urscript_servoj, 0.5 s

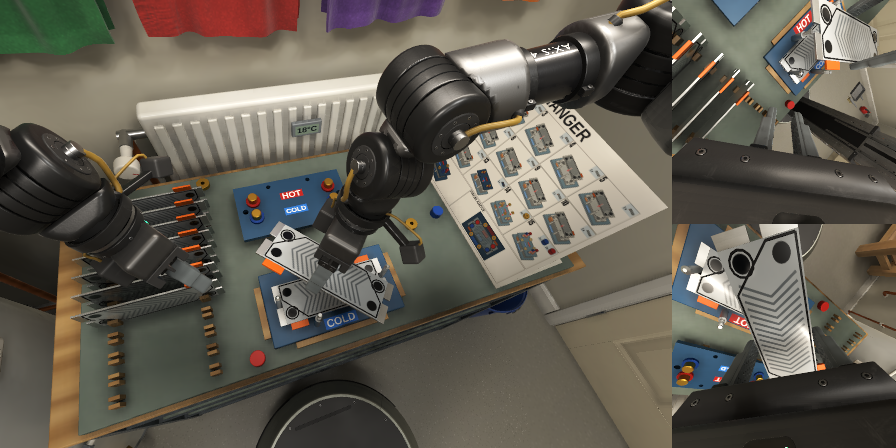R joints 89 16 -101 110 -61 1 -44, 427 -21 172, -11 31 -95, -71 64 29, 75. L joints 93 38 -103 108 -62 19 109, 450 163 200, -24 -38 -89, -76 -50 42, 22. Torso joints 813. Base. Camera 268 73 638, 42 -25 -87, -32 -94 12
servoj([1.5553, 0.2879, -1.7646, 1.9203, -1.0700, 0.0104, -0.7688]) # right
rq_move(81) # right
servoj([1.6197, 0.6576, -1.7975, 1.8868, -1.0751, 0.3395, 1.8958]) # left
rq_move(204) # left
set_torso([0.813])
set_base([0.000, 0.000, 0.0000])

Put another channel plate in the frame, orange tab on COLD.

servoj([1.6030, 0.1722, -1.8471, 1.8858, -1.1428, 0.0137, -1.0450]) # right
rq_move(101) # right
servoj([1.6431, 0.5970, -1.8822, 1.8675, -1.1533, 0.2048, 1.6159]) # left
set_torso([0.816])
set_base([0.000, 0.000, 0.0001])
